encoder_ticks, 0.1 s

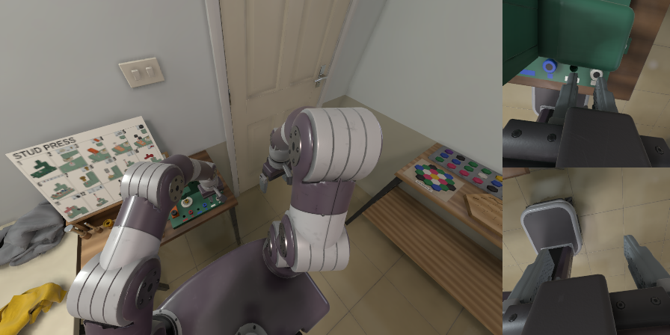R joints 29 -13 26 123 0 44 -29, 276 -310 195, 0 0 -100, 0 -100 0, 94. L joints -39 40 21 82 -6 33 44, 431 -95 45, 9 0 -100, 0 -100 0, 24. Torso joints 647. Base. Camera 7 -42 738, 54 -33 -77, -52 -86 0
2379,1899,2349,3449,2048,2544,1717,94,1605,2499,2283,2982,1980,2427,2549,24,647,0,0,2048

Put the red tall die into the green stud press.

2378,1899,2349,3449,2048,2544,1718,94,1660,2432,2315,3061,1979,2383,2497,24,647,0,0,2048
